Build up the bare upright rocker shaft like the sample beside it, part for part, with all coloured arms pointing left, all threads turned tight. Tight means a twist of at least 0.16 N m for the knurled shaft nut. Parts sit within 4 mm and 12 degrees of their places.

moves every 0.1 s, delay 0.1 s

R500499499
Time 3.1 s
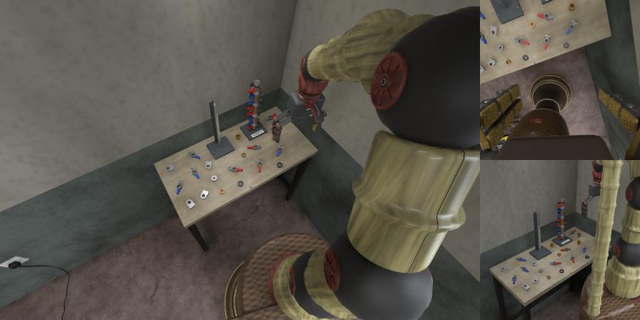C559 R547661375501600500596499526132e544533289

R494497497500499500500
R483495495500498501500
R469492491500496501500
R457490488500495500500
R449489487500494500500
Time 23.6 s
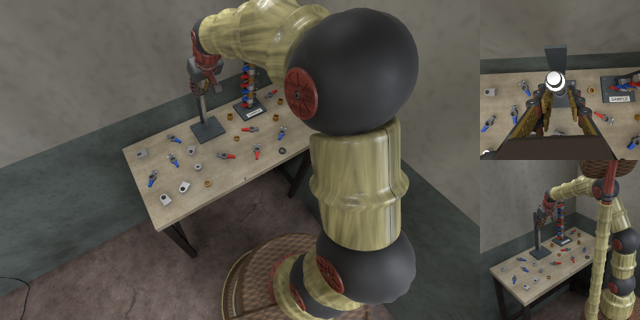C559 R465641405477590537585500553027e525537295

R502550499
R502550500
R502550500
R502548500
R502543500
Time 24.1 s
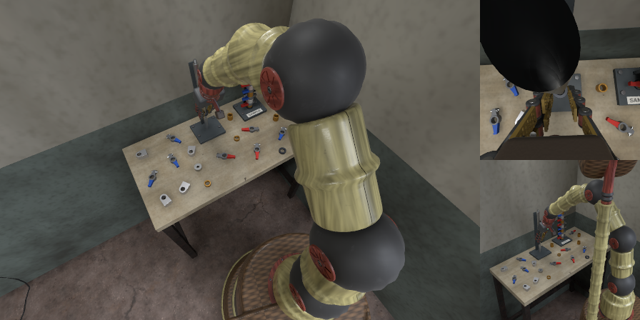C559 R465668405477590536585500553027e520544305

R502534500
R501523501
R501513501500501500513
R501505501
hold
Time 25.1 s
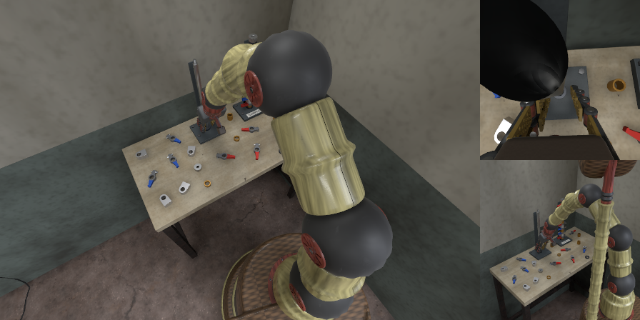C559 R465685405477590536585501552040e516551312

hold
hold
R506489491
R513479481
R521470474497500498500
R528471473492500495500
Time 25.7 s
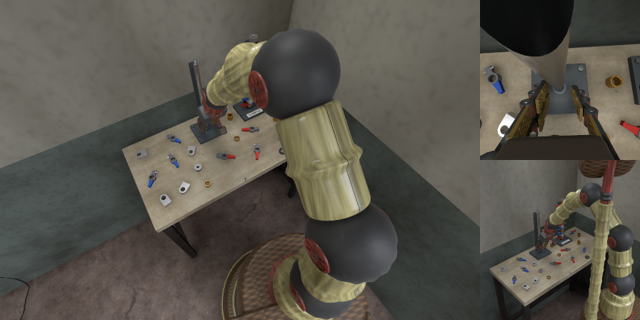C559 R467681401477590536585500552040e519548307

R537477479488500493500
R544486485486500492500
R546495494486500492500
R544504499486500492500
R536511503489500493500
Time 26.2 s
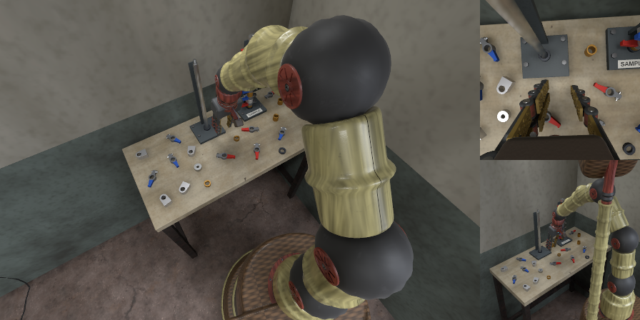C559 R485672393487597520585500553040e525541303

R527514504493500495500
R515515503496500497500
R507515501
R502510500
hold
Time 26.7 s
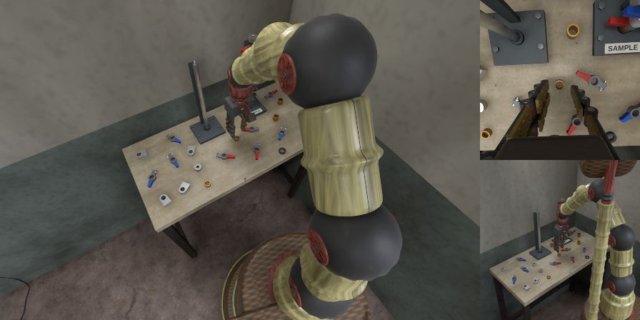C559 R496679394495600508585500553040e526546311

R501498499
hold
hold
R500505499
R499512498
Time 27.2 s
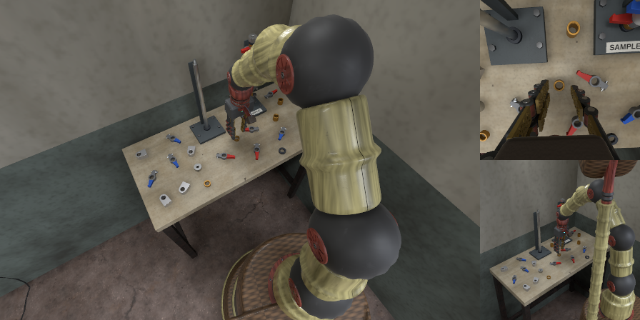C559 R496680394495600508585500553040e526546311

R499518497
R500518498
R501514499
R501509500501500501473
R501503500
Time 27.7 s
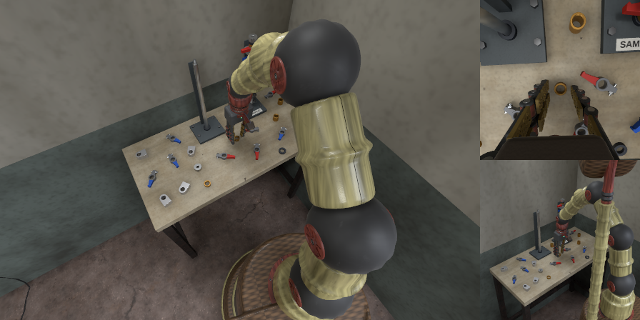C559 R495688393495600508585500553040e524549315

R501501499
R501499499500500500500
hold
hold
hold
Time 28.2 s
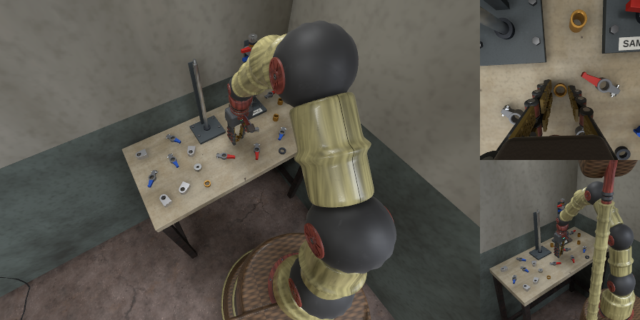C559 R495690394494599509585500553026e524550315

hold
R501485500
R500470499
R496453498
R491445494
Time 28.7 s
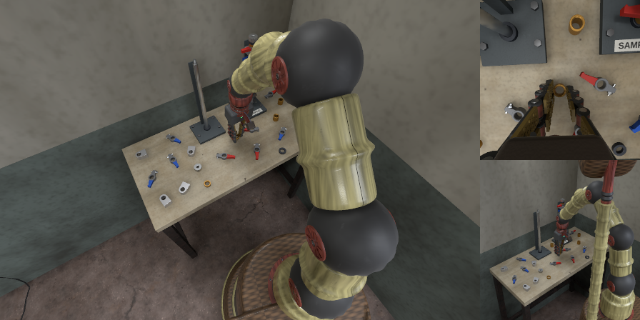C559 R495685393494599509585500553022e525547312

R486438494
R483437493
R481437495
R479438496
R478438497
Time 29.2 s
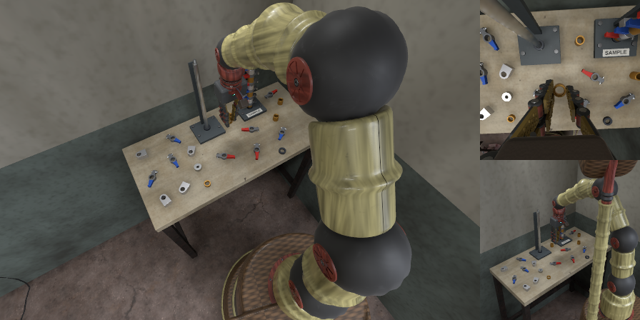C559 R488656391495599509585500553022e527538299

R478438499
R477438502500499501500
R477440505
R476441510
R477442515
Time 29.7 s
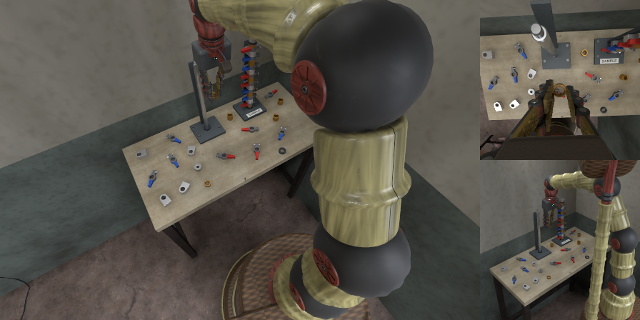C559 R477626391494599509585500553022e526534294

R478448520
R481456524
R486469525
R491482524500500500500
R496496516
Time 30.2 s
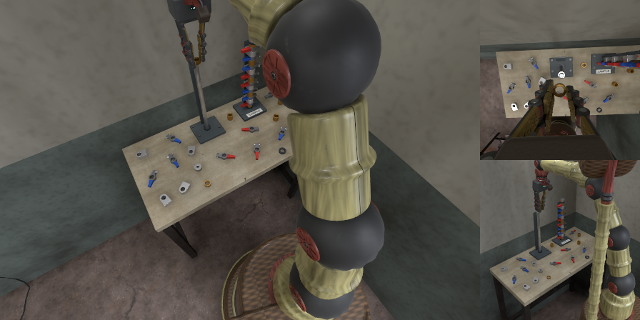C559 R466602401494599509585500553022e520537303

R499504508
R501504502
hold
hold
hold
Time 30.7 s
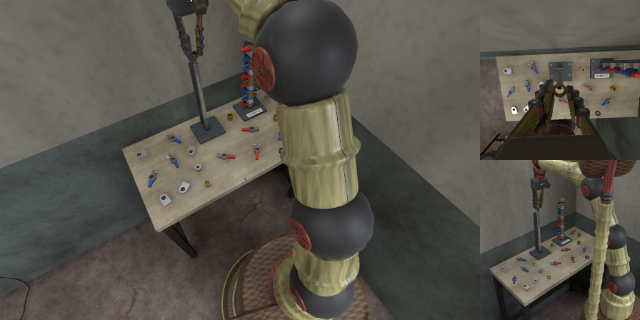C559 R465602405494599509585500553022e518540307

hold
hold
R502503499
R502508499
R502511499
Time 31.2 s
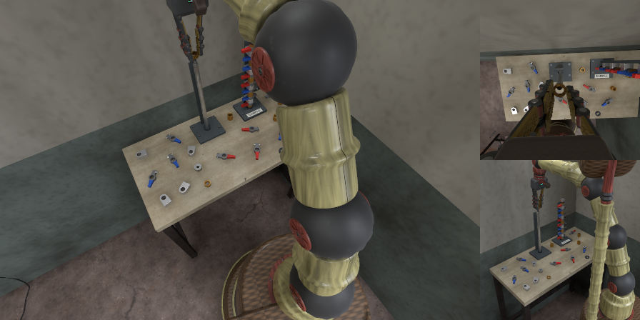C559 R465603406494599509585500553022e518540307

R501511499
R501510499
R501509499
hold
hold
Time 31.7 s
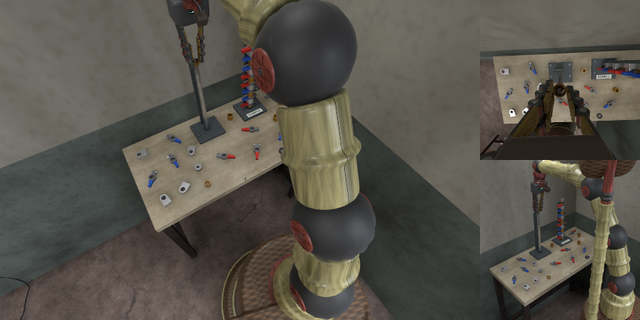C559 R465609406494599509585500553022e518540307

R502498499
hold
hold
R502506499502500501500
R502515498504500503500
R502524497507500505500
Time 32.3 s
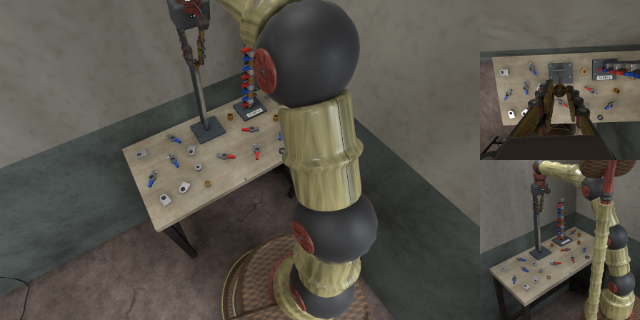C559 R465612405493599510585500553022e519540306

R502526497510500506500
R503528497512501506500
R503529497513501507500
R503529497512500507500
R503530498510500506500
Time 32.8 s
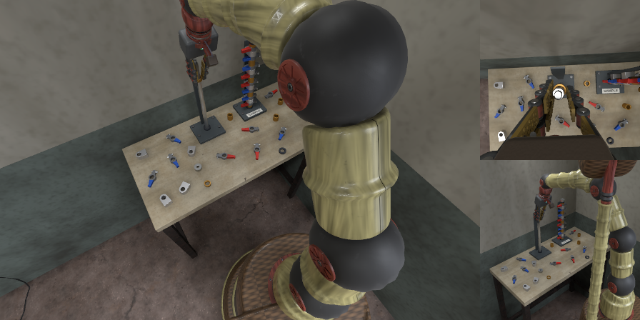C559 R465626405482594529585500553022e524536297

R503534498506500503500
R503541499502501501500
R502548499
R502551499
R502550499
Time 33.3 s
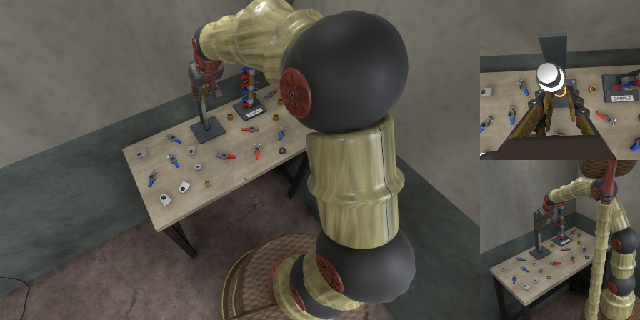C559 R465646405477591536585501553022e525537296

R502550499501500500500
R502551499
R502551499
R502546499
R502539500
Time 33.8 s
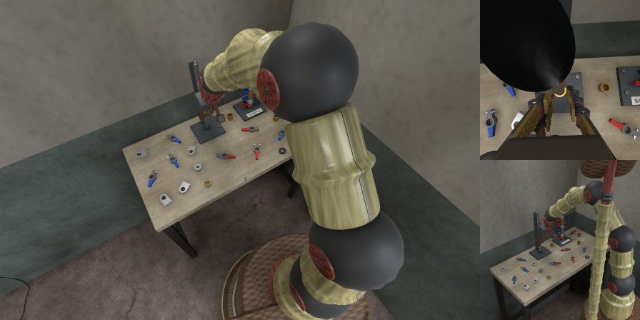C559 R465672404477590536585501553022e520545305

R502528500
R502518500500500500512
R502509500
hold
hold
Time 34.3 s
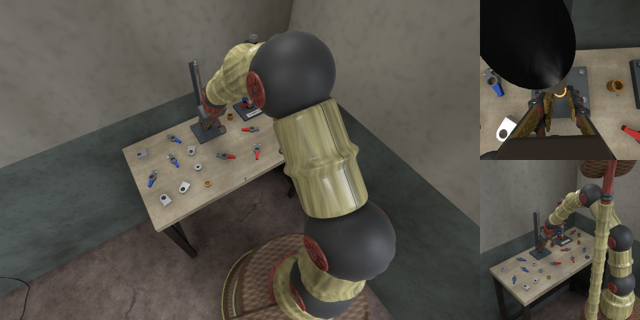C559 R465684404477590536585501553022e517550311

hold
hold
hold
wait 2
R506489491
R512480481500501500540
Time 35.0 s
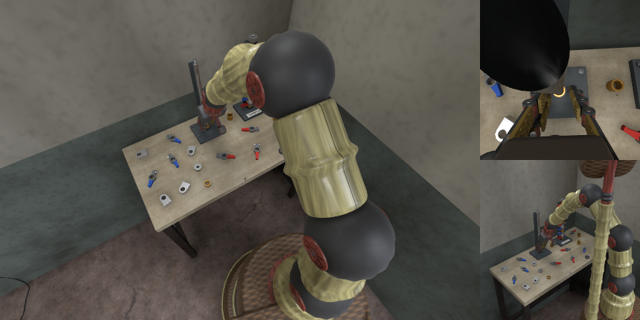C559 R465684404477590536585500553034e517550311

R521472472498504499540
R529474470495508497540
R539481477491512496540
R548490487488516495540
R555497501486519495540
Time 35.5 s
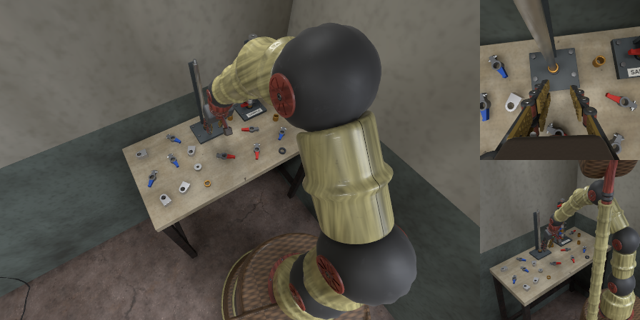C559 R476673394483593533589500545041e524542300

R558501512486520495540
R556503520487520496533
R552505523488518497500
R541508522491513498500
R530512517495508499500
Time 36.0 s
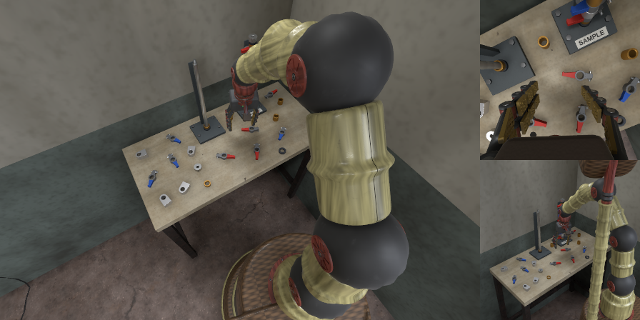C559 R502674399497599515599501514084e529544309

R516514509498504499500
R507514503
R501509500
R501504500
hold
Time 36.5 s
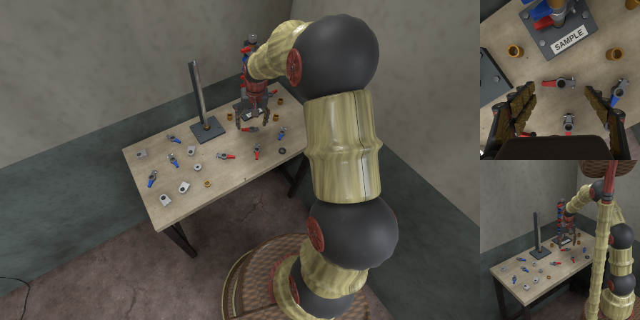C559 R510681404499600510600500506090e530548316

R501499499
hold
R500502499500499500500
R498508498500498500500
R498515498
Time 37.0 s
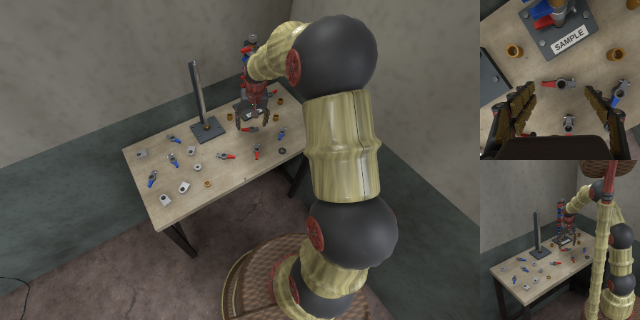C559 R510682404499600510600500507090e530549317

R499518499
R500517499
R500511499
R501506499500500501474
hold
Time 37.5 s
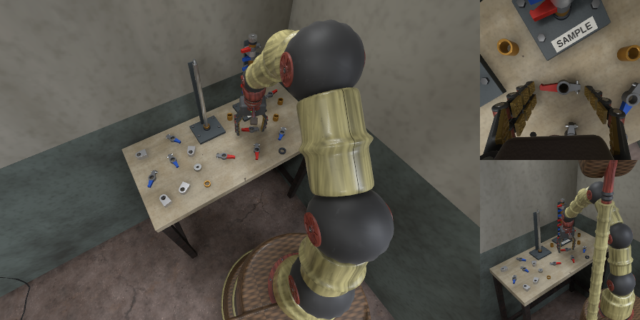C559 R509690404499600510600500508090e529552320

R501500500
hold
hold
hold
hold
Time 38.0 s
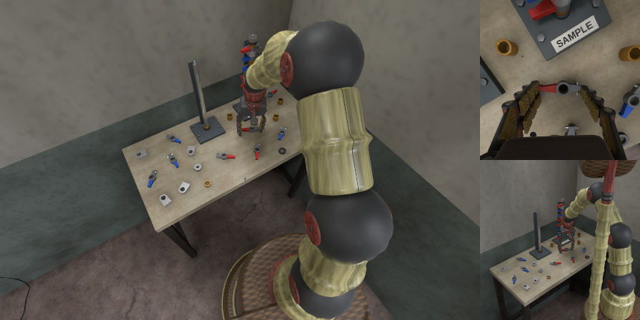C559 R509690404499600510600501508074e529552321

hold
hold
R501485499
R500469498501499500500
R494450496501498500500
R489441493500496500500
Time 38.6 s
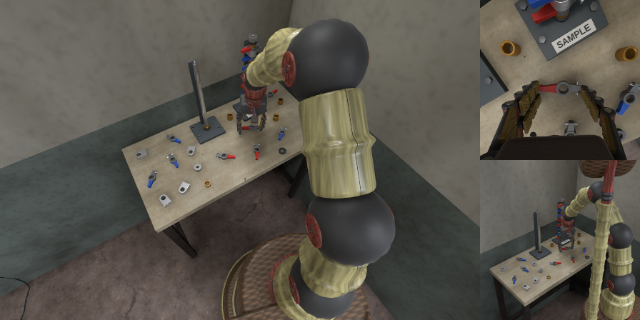C559 R509685403499599510600501509074e529550318

R483436493499494500500
R481435493499491500500
R478435492499490500500
R477435492500490500500
R475436493500490500500
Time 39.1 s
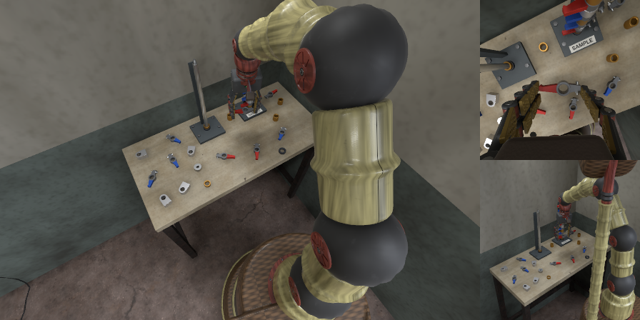C559 R501656400498599510598500520074e530540304

R473437494500490500500
R471438496499490501500
R470439497499489501500
R467440499499489501500
R465443501500489500500
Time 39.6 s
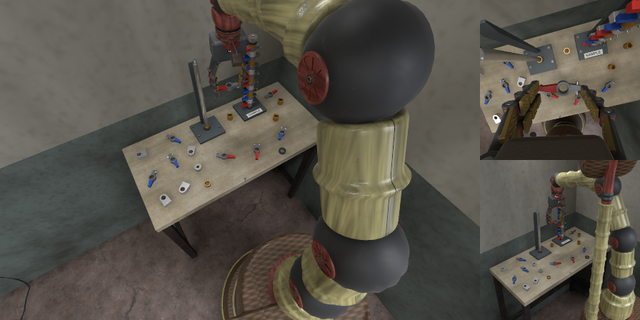C559 R488625398496599509593500537074e528535297

R462449505500490500500
R461457509500491500500
R465471513500493500500
R472485514500495501500
R484498510
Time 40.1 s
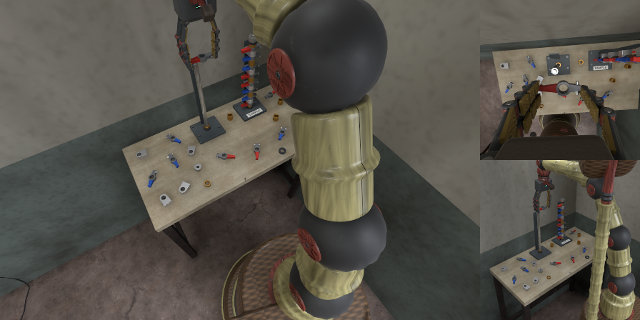C559 R469602401496600508586500551074e521537303

R493504505
R499504500
R501500499
hold
hold
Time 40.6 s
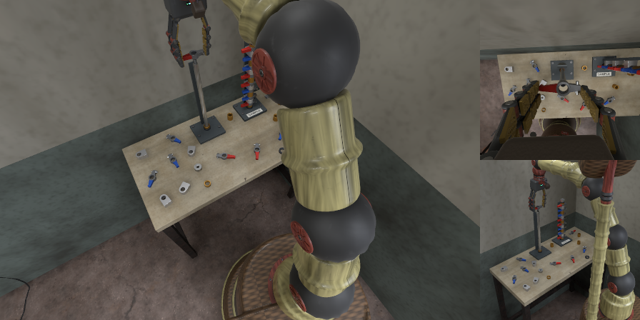C559 R464603403494600508585500553074e518539306

hold
hold
R501503499
R502508499500499500500
R502511499
